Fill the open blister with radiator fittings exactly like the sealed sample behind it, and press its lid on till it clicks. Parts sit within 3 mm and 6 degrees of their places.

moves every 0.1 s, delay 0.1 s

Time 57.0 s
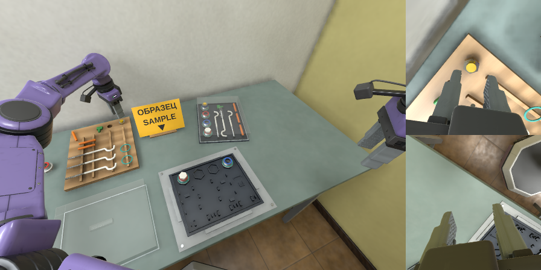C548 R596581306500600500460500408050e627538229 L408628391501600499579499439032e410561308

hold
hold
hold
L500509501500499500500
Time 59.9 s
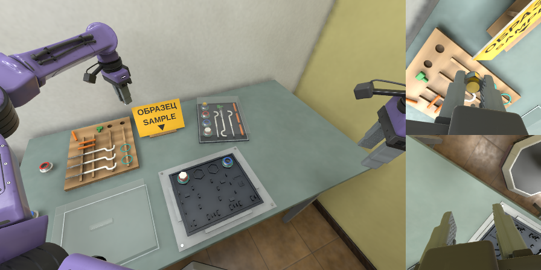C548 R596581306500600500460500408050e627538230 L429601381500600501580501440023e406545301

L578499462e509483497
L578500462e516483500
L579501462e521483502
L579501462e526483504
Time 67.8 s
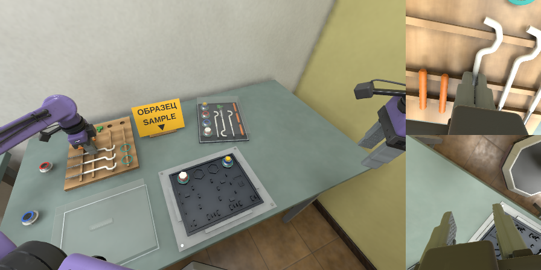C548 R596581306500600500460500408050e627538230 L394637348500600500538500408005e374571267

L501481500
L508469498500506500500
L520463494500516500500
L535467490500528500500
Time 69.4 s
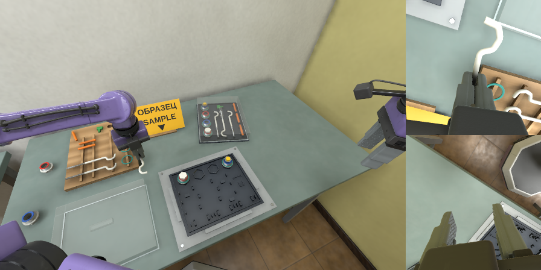C548 R596581306500600500460500408050e627538229 L449624334499600500410499456005e383554281

L561500479500549499500
L560500478500549499500e534488530
L560500476500549499500e536491530
L559500474499549499500e538494529
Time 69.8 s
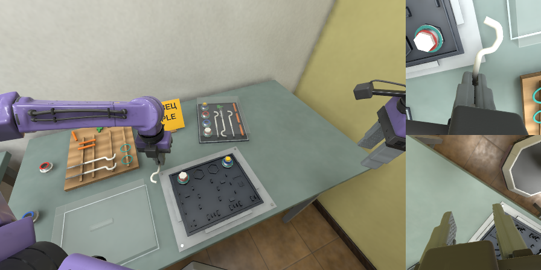C548 R596581306500600500460500408050e627538230 L468624328499600501400499509005e394547291

L558500472499549499500e540495528
L557501469499549499500e542497526
L556501467500549499500e543499525
L553506466500547499500e544504524
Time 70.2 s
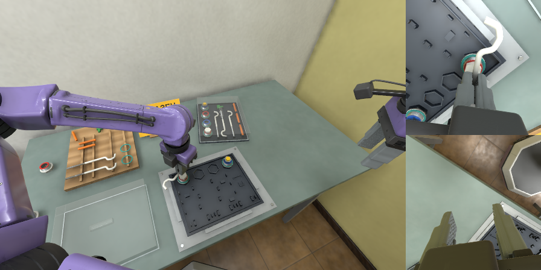C548 R596581306500600500460500408050e627538229 L486624319499600500419499559005e406545300

L549515468500544499500
L540523473499536499500
L527528482500524499500
L515524491500513499500
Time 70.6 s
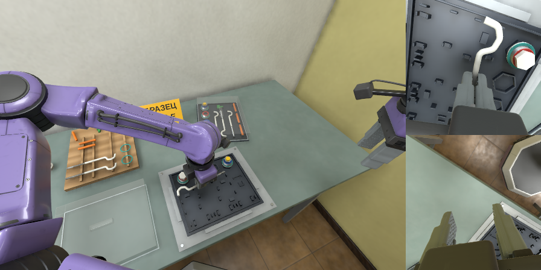C548 R596581306500600500460500408050e627538230 L501628309499600500454499589005e420547308

L506515496
L502507499
hold
hold
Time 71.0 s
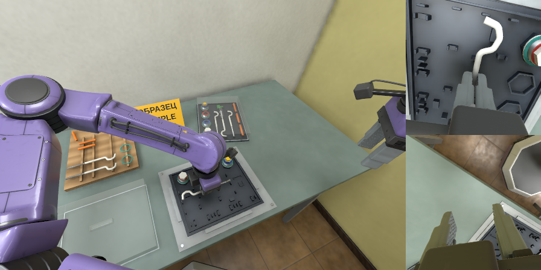C548 R596581306500600500460500408050e627538229 L503633308500600501461499592005e424550311

hold
L501506500
L502512501
L502516501
L501516501
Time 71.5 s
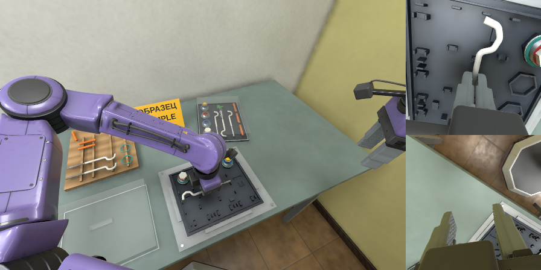C548 R596581306500600500460500408050e627538230 L504635308500600501461499592005e425551311

hold
L500506500
hold
hold
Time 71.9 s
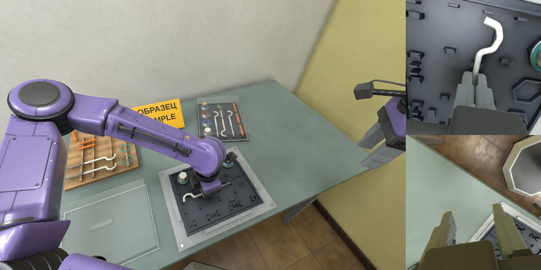C548 R596581306500600500460500408050e627538229 L504639308500600501461499592005e426552312

hold
L500501499500500500510
hold
hold
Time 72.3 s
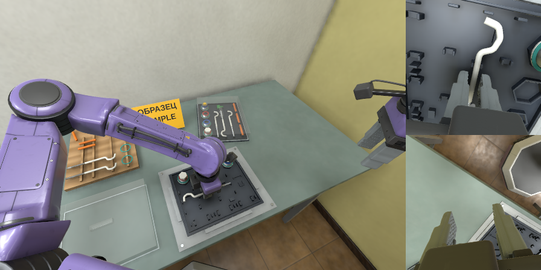C548 R596581306500600500460500408050e627538230 L504639308500600501461499592015e426552312

hold
L500498500
L499487501e495497498
L498475501500499500500
L488466505500492500500
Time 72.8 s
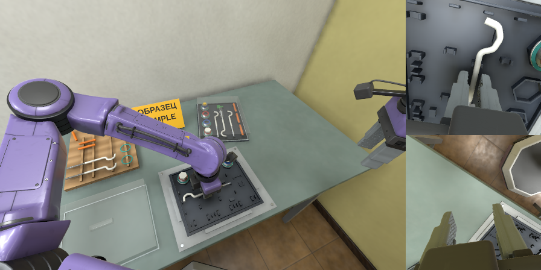C548 R596581306500600500460500408050e627538229 L504637308500600501461499592015e426552312

L476464509500482500500
L460472515500470500500
L449482520499461500500
L441492523499456500500e445499471
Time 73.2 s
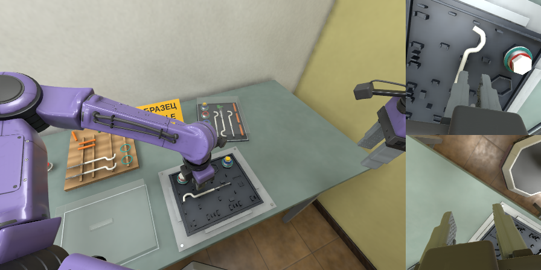C548 R596581306500600500460500408050e627538230 L496627311500600501443499582015e418547308

L438497524499453500500e445506469
L437499524500452500500e447510467
L437500524500451500500e451512465
L436500524500452501500e455515464
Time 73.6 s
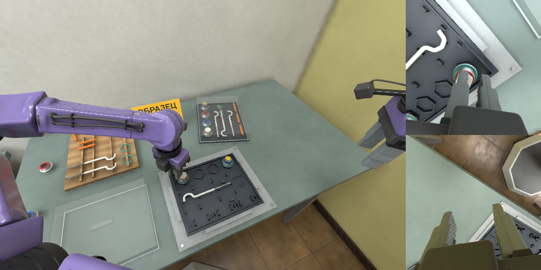C548 R596581306500600500460500408050e627538229 L477625319501600500410501544015e401547298

L436501524500452501500
L435501525500452501500
L436501525500451501500
L436501525500451501500
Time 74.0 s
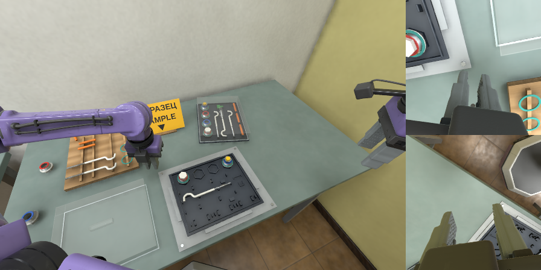C548 R596581306500600500460500408050e627538229 L456625326501600501400501493015e387552286

L436500525499451501500
L435500525499451501500
L435501525499451501500
L435501525500451501500
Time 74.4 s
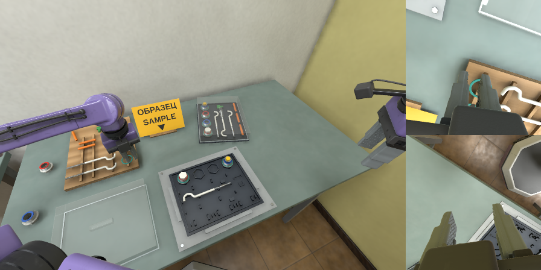C548 R596581306500600500460500408050e627538230 L436625334501600500418501443015e378560275

L435501525500452501500
L435501525500452501500
L435501525500451501500
L435501525500451501500
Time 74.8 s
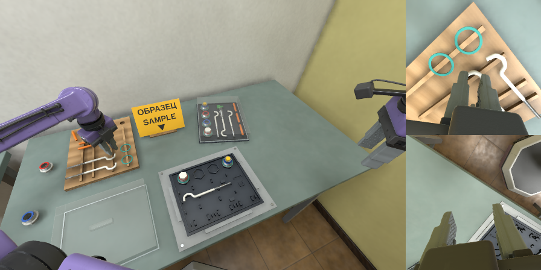C548 R596581306500600500460500408050e627538230 L416625342501600500458501409015e375568269

L436501525500451501500
L437501524500453501500
L441502522500456501500
L451504518500464501500
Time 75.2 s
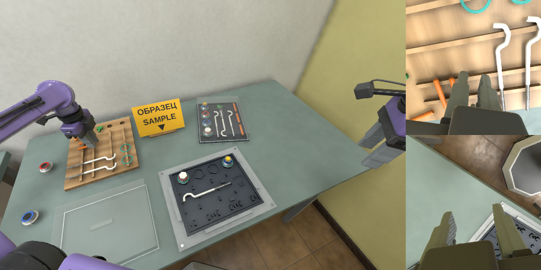C548 R596581306500600500460500408050e627538229 L396625350501600500509500400015e374569268

L464506513500473501500
L479506508500484501500
hold
hold
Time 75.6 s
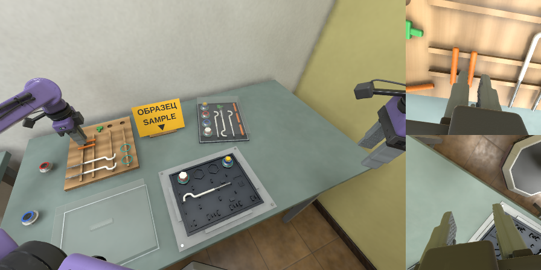C548 R596581306500600500460500408050e627538229 L385627353501600500537500407015e375566270

hold
L499500500
hold
L499505500
L499514500500499500500
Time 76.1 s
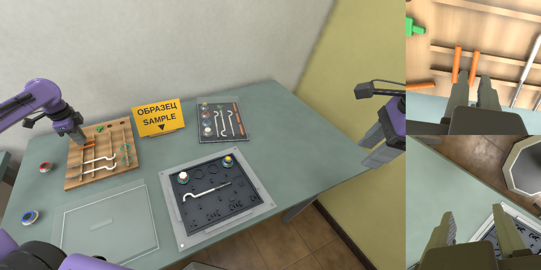C548 R596581306500600500460500408050e627538230 L385627354500600500538500408015e375566270

L499522500
L499526500
L500522500
L500513500
